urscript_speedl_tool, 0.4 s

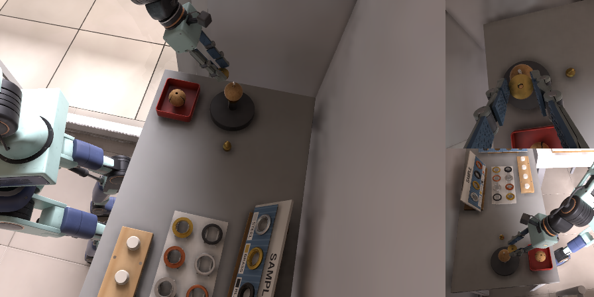R 7 749 630, 57 81 -10, -16 -1 -99, 36. Camera 952, 2 89 46, 100 -2 0

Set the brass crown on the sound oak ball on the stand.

speedl(in_tool([0.028, 0.000, 0.024, 0.00, 0.00, 0.00]), a=5)
rq_move(197)
